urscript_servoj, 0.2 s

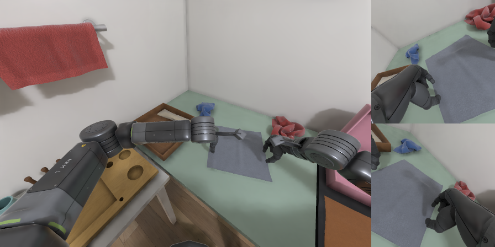R joints 65 60 -54 119 51 -74 57, 518 -233 822, 1 13 -99, 100 -1 1, 20, tips 15 22 124, 15 72 125, 7 44 74, -10 40 66, -21 39 59. L joints 88 21 -82 106 45 -83 82, 527 -20 824, 0 -14 -99, -100 6 -1, 20, tips 15 -22 124, 15 -72 125, 6 -43 74, -10 -40 66, -22 -39 59. Torso joints 175. Base. Head 12 32. Camera 170 17 1263, 73 17 -66, 20 -98 -4
servoj([1.1423, 1.0389, -0.9447, 2.0825, 0.8916, -1.2958, 0.9911]) # right
rq_move(201) # right
set_thumb([0.015, 0.022, 0.124]) # right
set_index([0.015, 0.072, 0.125]) # right
set_middle([0.007, 0.044, 0.074]) # right
set_ring([-0.010, 0.040, 0.066]) # right
set_little([-0.021, 0.039, 0.059]) # right
servoj([1.5374, 0.3741, -1.4259, 1.8476, 0.7777, -1.4466, 1.4380]) # left
rq_move(201) # left
set_thumb([0.015, -0.022, 0.124]) # left
set_index([0.015, -0.072, 0.125]) # left
set_middle([0.006, -0.043, 0.074]) # left
set_ring([-0.010, -0.040, 0.066]) # left
set_little([-0.022, -0.039, 0.059]) # left
set_torso([0.175])
set_base([0.000, 0.000, 0.0000])
set_head([0.2021, 0.5502])

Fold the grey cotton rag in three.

servoj([1.1326, 1.0359, -0.9473, 2.0925, 0.8746, -1.3151, 1.0352]) # right
servoj([1.5277, 0.3679, -1.4298, 1.8553, 0.7672, -1.4632, 1.4662]) # left
rq_move(202) # left
set_little([-0.021, -0.039, 0.059]) # left
set_base([0.000, 0.000, -0.0001])
